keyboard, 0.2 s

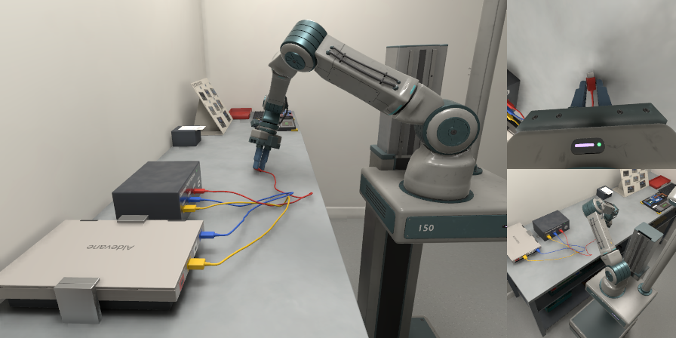R 9 376 1121, -27 94 -23, 72 35 60, 18. Base. Camera 398, -1 33 95, 100 3 0

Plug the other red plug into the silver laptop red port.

> a2 f2 s3
